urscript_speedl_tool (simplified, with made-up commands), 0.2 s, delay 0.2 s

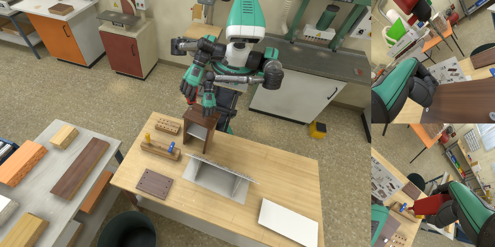R 44 634 665, -20 98 9, -32 2 -95, 37, tips 13 21 124, 23 78 126, 4 69 125, -12 61 121, -27 66 109. L 130 833 682, -3 95 -30, 8 30 95, 0, tips 21 -44 80, 18 -45 123, 6 -44 75, -10 -40 66, -22 -39 60. Base. Camera 1209, 2 80 60, 100 -3 0

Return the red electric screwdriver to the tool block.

right: speedl(in_tool([-0.059, 0.038, 0.156, 0.11, 0.02, -0.58]), a=5)
right: rq_move(195)
right: set_thumb([0.000, 0.000, 0.000])
right: set_index([0.000, 0.000, 0.000])
right: set_middle([0.000, 0.000, 0.000])
right: set_ring([0.000, 0.000, 0.000])
right: set_little([0.000, 0.000, 0.000])
left: speedl(in_tool([0.000, 0.000, 0.000, 0.00, 0.00, 0.00]), a=5)
left: rq_move(255)
left: set_thumb([0.000, 0.000, 0.000])
left: set_index([0.000, 0.000, 0.000])
left: set_middle([0.000, 0.000, 0.000])
left: set_ring([0.000, 0.000, 0.000])
left: set_little([0.000, 0.000, 0.000])
set_base([-0.002, 0.000, 0.00])
